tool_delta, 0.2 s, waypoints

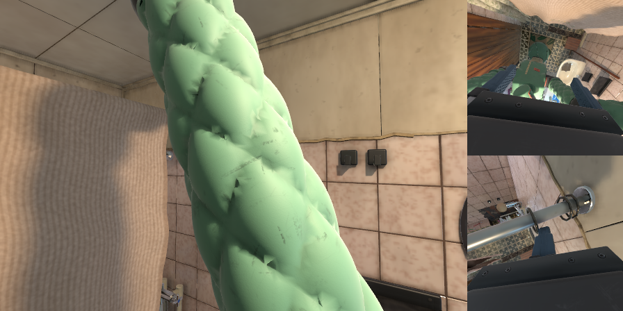R -26 -149 869, -24 74 63, 69 -33 64, 0. L -285 -273 171, 0 100 0, 53 0 85, 110. Camera 1758, 0 -4 100, 100 0 0

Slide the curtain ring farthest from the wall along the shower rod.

R501467486514500500500 L500499500500500500500
